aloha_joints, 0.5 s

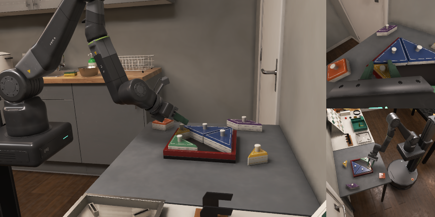R joints -1 51 108 -56 -40 -159, 628 96 83, 59 55 -59, 68 -74 0, 41. Torso joints 482. Base. Camera 770 -895 387, -20 95 -25, 98 19 -5
[-0.023, 0.892, 1.893, -0.972, -0.704, -2.778, 0.37, 0.482, 0.000, 0.000, 0.000]

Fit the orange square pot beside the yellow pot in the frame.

[-0.056, 0.802, 1.955, -1.257, -0.763, -2.685, 0.37, 0.482, 0.000, 0.000, 0.000]
